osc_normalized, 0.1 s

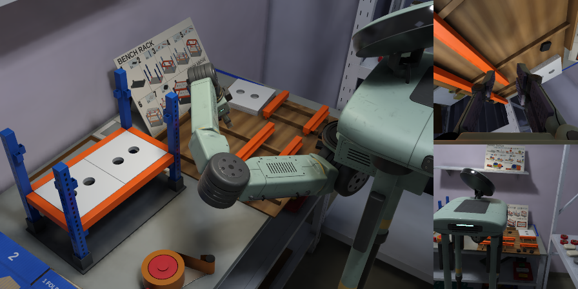R 638 -87 167, 1 -52 -86, 84 -46 29, 36. Base. Camera -3 942 1043, 42 -65 -63, -83 -56 2

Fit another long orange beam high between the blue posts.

[-0.049, -0.037, -0.029, -0.061, 0.073, 0.088, 0.39, 0.000, 0.000, 0.000]
